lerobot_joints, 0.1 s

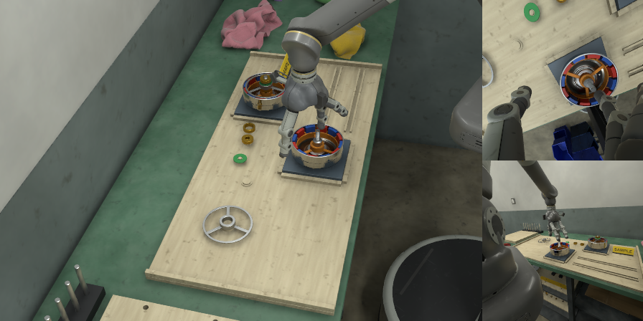R joints -65 30 -30 105 4 58 108, 458 349 146, 0 0 -100, -13 -99 0, 119, tips 0 -71 182, 30 124 157, 0 71 184, -30 124 157. Torso joints 807. Camera -224 1376 1174, 49 -56 -67, -78 -62 -6
{"j1.pos": -64.9, "j2.pos": 30.4, "j3.pos": -29.7, "j4.pos": 105.0, "j5.pos": 3.7, "j6.pos": 58.2, "j7.pos": 107.6, "grip.pos": 78, "thumb_x.pos": 0.0, "thumb_y.pos": -71.1, "thumb_z.pos": 182.4, "index_x.pos": 30.3, "index_y.pos": 124.4, "index_z.pos": 156.9, "middle_x.pos": 0.0, "middle_y.pos": 71.1, "middle_z.pos": 183.5, "ring_x.pos": -30.3, "ring_y.pos": 124.4, "ring_z.pos": 156.9, "t1.pos": 806.8}

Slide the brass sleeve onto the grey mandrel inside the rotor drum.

{"j1.pos": -64.9, "j2.pos": 30.4, "j3.pos": -29.7, "j4.pos": 105.0, "j5.pos": 3.7, "j6.pos": 58.2, "j7.pos": 107.6, "grip.pos": 100, "thumb_x.pos": 0.0, "thumb_y.pos": -92.1, "thumb_z.pos": 176.4, "index_x.pos": 30.3, "index_y.pos": 124.5, "index_z.pos": 156.8, "middle_x.pos": 0.0, "middle_y.pos": 91.0, "middle_z.pos": 178.3, "ring_x.pos": -30.3, "ring_y.pos": 124.5, "ring_z.pos": 156.8, "t1.pos": 806.8}
